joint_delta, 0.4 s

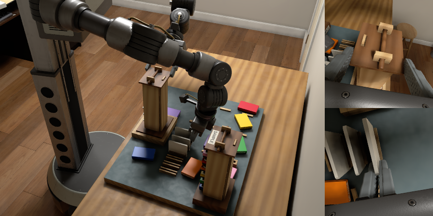R joints 87 24 -125 53 -70 30 130, 579 -345 889, -25 6 -97, 17 99 2, 4. L joints 87 -1 -101 89 -18 8 -98, 439 -250 1089, -17 -87 -47, -98 19 0, 81. Torso joints 815. Base. Camera 653 -1228 1756, -16 75 -64, 98 21 0

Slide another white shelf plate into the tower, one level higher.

R563663563692590495397496 L500500500500500500500490
